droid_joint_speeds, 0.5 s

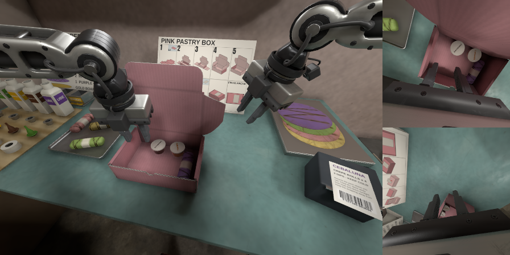R joints 122 33 -112 102 -67 64 -66, 461 -72 161, 17 25 -95, -76 -59 -29, 32. L joints 122 57 -112 128 -81 81 -102, 363 205 117, 14 1 -99, 17 -99 2, 39. Torso joints 309. Base. Camera 122 15 389, 74 14 -66, 18 -98 0

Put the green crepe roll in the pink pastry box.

[0.00, 0.00, 0.00, 0.00, 0.00, 0.00, 0.00, 0.71, 0.03, 0.70, -0.03, -0.36, -0.08, 0.40, -0.21, 0.64, 0.000, 0.000, 0.000, 0.000]
